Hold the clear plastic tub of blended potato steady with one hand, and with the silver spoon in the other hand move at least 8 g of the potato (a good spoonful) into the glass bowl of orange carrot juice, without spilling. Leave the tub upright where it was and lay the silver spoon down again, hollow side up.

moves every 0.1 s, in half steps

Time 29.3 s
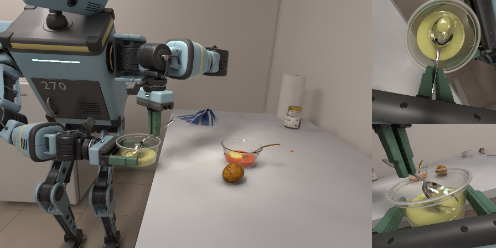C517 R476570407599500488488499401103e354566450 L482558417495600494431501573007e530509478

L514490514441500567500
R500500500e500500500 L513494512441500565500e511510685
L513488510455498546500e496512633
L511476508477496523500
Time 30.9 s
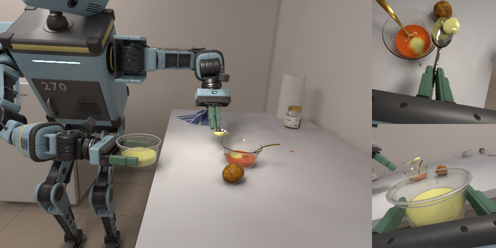C517 R476570407599500488488499401103e353566449 L531559438511583445402500481007e522510545

Re501496504 L553504523500466498500e492498513
L538504517500476500500e495498507
L521504509502486500500e500500502
Re500500500
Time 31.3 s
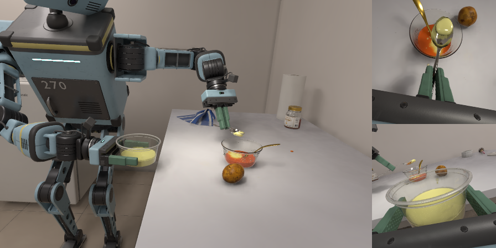C517 R476569407599500488488499401103e354565450 L538559441519583448406501466007e521510547

hold
hold
L500498500
hold
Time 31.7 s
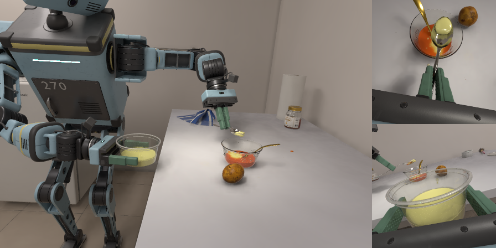C517 R476570407599500488488499401103e354566449 L538559441519583448406501466007e521510547

hold
hold
hold
L500500502500500502500
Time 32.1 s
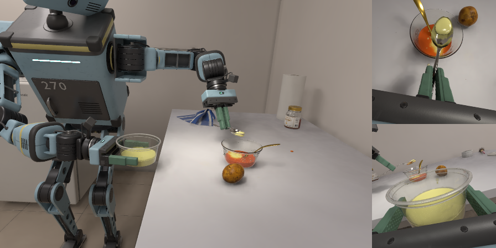C517 R476570407599500488488499401103e354566449 L538559441519583448406500466007e521510547

L500500502500498514500
L500498500500498530500
L498496500501496553500
L496494499503494569500e513518476
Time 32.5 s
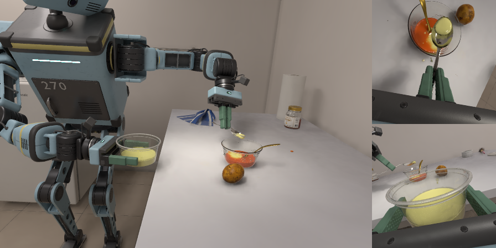C517 R476570407599500488488499401103e354566449 L538559441495586449411473464007e522510546

L494492497503492579500
L494490497503488585500
L495492495503484585500e517526464
L497492494503480583500e513528465
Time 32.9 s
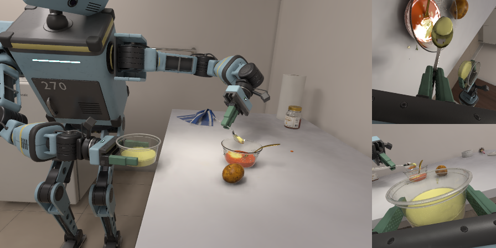C517 R476570407599500488488499401103e354566449 L537557440450568447447427456007e525516538

L497494494503474581500e507526477
L499494494504472577500
L501496492505472567500e497542492
L501498492504476557500e495548495
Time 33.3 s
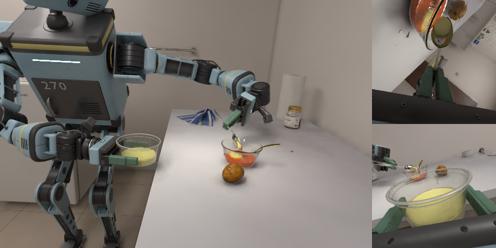C517 R476570407599500488488499401103e354566449 L537555439432537437501414449007e526523534

L501500494502482543500e494540497
L501496496502488529500e494532499
L500478498500494514500
L500468500
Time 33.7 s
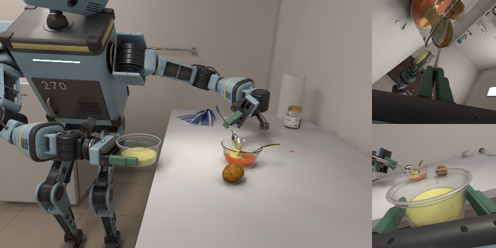C517 R476570407599500488488499401103e354566450 L537552438431524432521417449007e525529534

L500494502
L498522500
L500506500
L500478500
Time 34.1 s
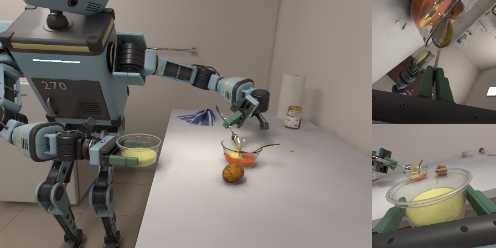C517 R477570407599500488488499401103e354566450 L537553438431524432521416449007e525529534

L500494500
L500524500
L500524500
hold
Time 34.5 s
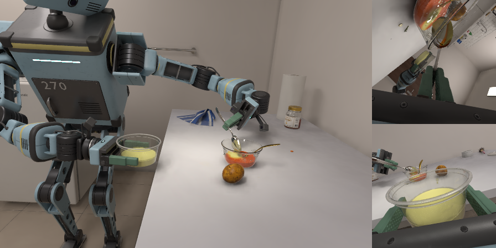C517 R477570407599500488488499401103e354566450 L537555438431524432521416449007e525529534

hold
L500500500
hold
hold
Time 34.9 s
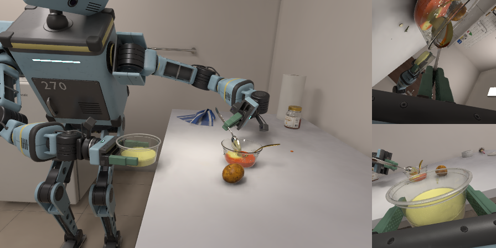C517 R476570407599500488488499401103e354566450 L537555438431524432521416449007e525529534

hold
L500500502500506488500
L499500504499512476500
L497502506497518459500e502488500
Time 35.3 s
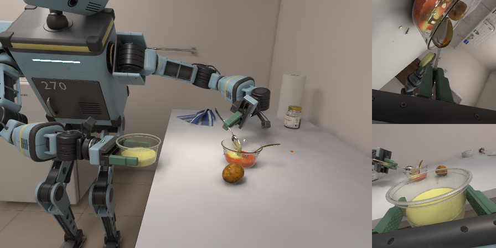C517 R476570407599500488488499401103e354566450 L537556439431533436507415448007e526528534

L497502506496522443500
L499500506495528431500
L499502508496530423500
L501502506496526425500e495480520
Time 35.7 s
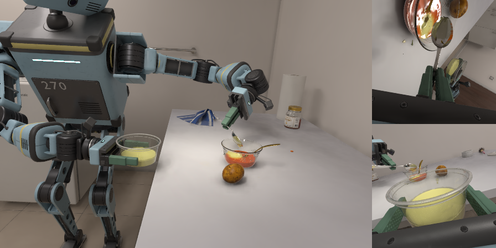C517 R476570407599500488488499401103e354566450 L536556440446566447452424455007e526522535

L503502504495522431500
L503502504496516441500
L502502502498510451500e491494521
L502500502499506464500
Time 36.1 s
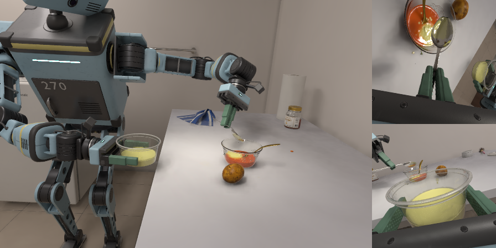C517 R476570407599500488488499401103e354566449 L537557441470581450423448462007e524520540

L500500500498504471500
L494500499496508467500
L483496494497516459500
L457490486500534456500e507486495
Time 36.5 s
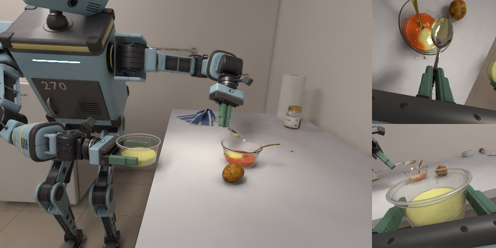C517 R476570407599500488488499401103e354566449 L534556440491587451408474472007e523518543

L432484477504552456500e514488474
L413478468508564467500e523488451
L400474464513570480500e530482425
L396474464516572486500e532480410
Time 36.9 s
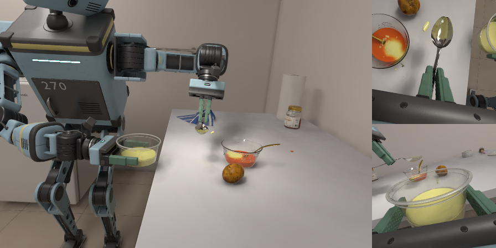C517 R477570407599500488488499401103e354566449 L515552433490592462402497519007e528514533

L396476466516572486500e530482397
L398476466518570486500e522482382
L404480467522566483500
L419494469532552474500
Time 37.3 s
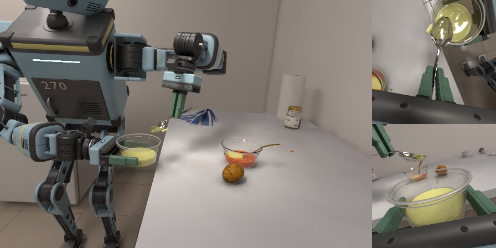C517 R476570407599500488488499401103e354566450 L494547426488598484424501565007e534510507

L439508472539534465500
L462516479540516461500
L478518487533506464500
L489514490524500473500
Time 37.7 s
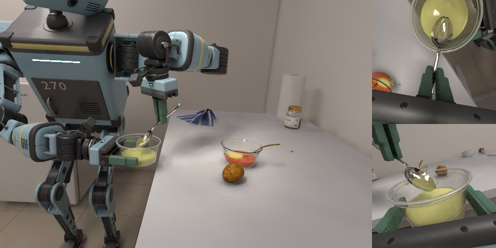C517 R476570407599500488488499401103e354566450 L487551422514598512432501573007e530507476

L495514495517500480500
L496524497510500489500
L498534500505500495500
L495528495498500502500
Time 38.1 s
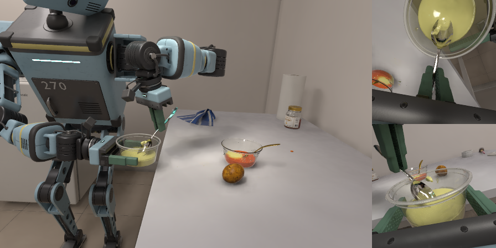C517 R476570407599500488488499401103e354566449 L486556421521596518432501573007e527509468

L487518488491500509500
L478514481488500515500e503496506
L477514479483500520500
L489506488465500538500
